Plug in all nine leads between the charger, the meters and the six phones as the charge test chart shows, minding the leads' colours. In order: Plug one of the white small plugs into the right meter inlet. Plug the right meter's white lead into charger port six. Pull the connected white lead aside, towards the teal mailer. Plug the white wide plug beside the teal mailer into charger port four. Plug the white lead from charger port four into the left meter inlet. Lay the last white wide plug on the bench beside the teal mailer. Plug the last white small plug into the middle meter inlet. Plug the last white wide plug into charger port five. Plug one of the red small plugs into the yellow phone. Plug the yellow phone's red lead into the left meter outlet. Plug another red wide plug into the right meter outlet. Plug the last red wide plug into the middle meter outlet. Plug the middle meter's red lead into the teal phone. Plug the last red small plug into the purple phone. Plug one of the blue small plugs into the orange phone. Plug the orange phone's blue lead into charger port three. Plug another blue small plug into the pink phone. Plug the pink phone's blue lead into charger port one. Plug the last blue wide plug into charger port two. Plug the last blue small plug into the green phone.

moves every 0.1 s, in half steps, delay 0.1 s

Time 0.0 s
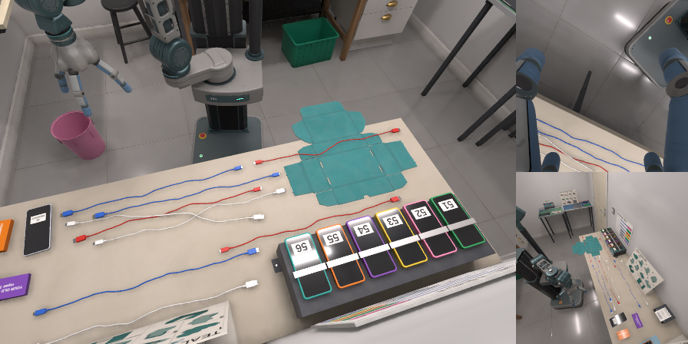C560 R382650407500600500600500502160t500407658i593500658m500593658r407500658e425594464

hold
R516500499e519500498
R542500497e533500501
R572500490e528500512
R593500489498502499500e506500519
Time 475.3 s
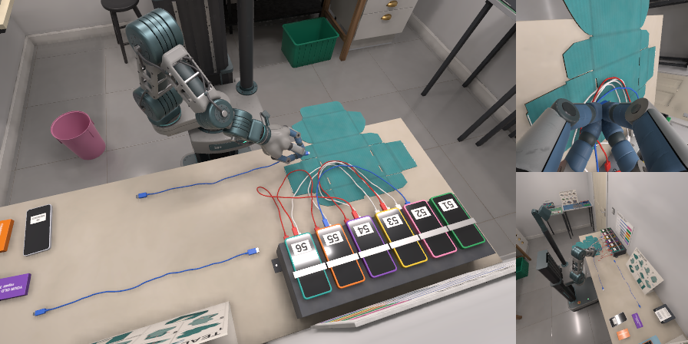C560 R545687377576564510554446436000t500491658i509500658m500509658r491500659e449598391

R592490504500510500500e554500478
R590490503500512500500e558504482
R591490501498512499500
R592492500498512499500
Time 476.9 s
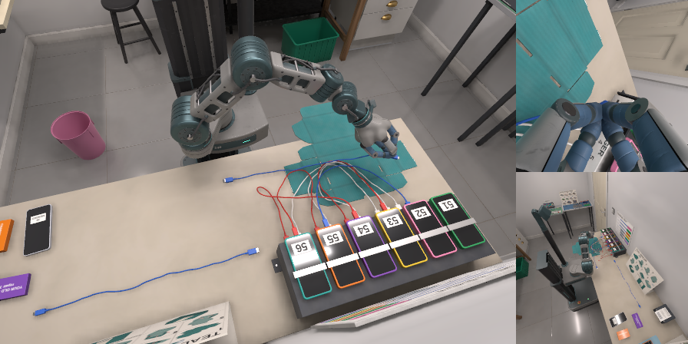C560 R615682371571565471516446417000t500492658i509500658m500509658r491500659e504615390

R532498476498530499500
R524502474498530499500
R518502478498530499500
R512500477500530500500
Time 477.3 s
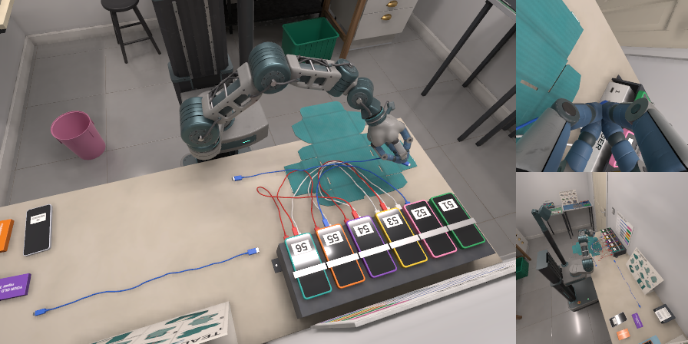C560 R621681366563564457498446416000t500492658i509500658m500509658r491500659e515619393

R507500477500530500500
R503502477498530499500
R502502479498530499500
R500502478500530500500
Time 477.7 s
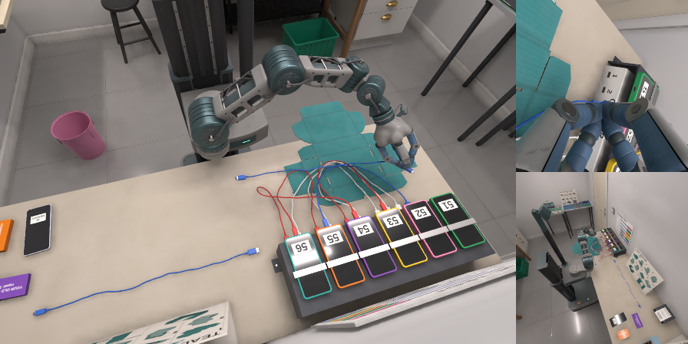C560 R622682361553564444479446418000t500492658i509500658m500509658r491500659e524623396

R499502475500530500500
R496502473499530502500
R492502471497528501500
R491502469498528499500
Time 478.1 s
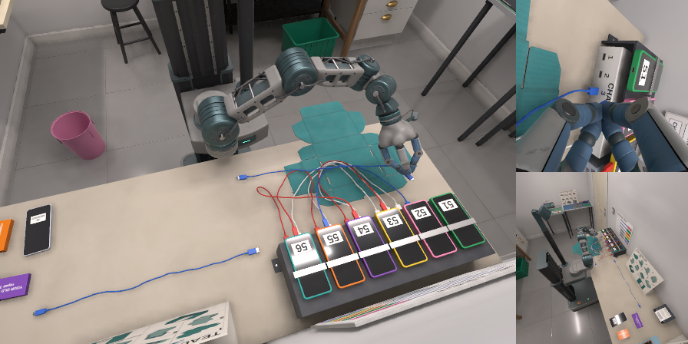C560 R621682356539565435463446424000t500492658i509500658m500509658r491500659e533627399

R489502463500530500500
R488504462500528500500
R488504467500524500500
R487500473498518499500
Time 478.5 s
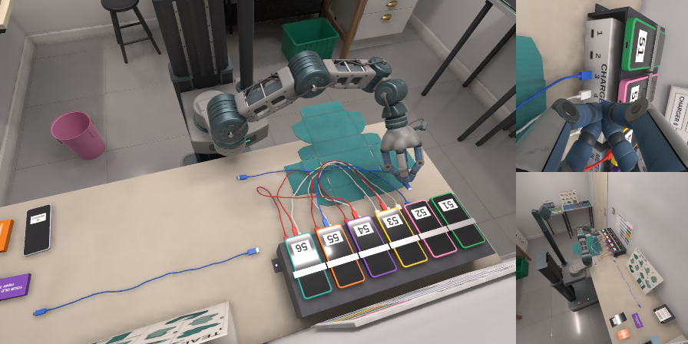C560 R619683348526565428448446433000t500492658i509500658m500509658r491500659e541630399

R492500485497510501500
hold
R498500499500502500500
R500500500
